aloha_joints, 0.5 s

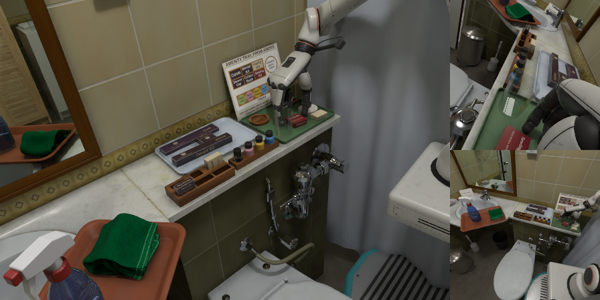R joints 10 18 106 21 77 -124, 548 55 27, -13 4 -99, 30 95 0, 39, tips 21 25 177, 22 109 178, 9 62 105, -14 57 93, -30 55 84. Torso joints 390. Base. Camera -34 878 577, 63 -55 -55, -71 -69 -12
[0.179, 0.318, 1.857, 0.367, 1.335, -2.156, 0.29, 0.021, 0.025, 0.177, 0.022, 0.109, 0.178, 0.009, 0.062, 0.105, -0.014, 0.057, 0.093, -0.030, 0.055, 0.084, 0.390, 0.000, 0.000, 0.000]

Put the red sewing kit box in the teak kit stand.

[0.179, 0.318, 1.857, 0.367, 1.336, -2.156, 0.19, 0.021, 0.035, 0.177, 0.022, 0.100, 0.178, 0.009, 0.062, 0.105, -0.014, 0.057, 0.093, -0.030, 0.055, 0.084, 0.390, 0.000, 0.000, 0.000]
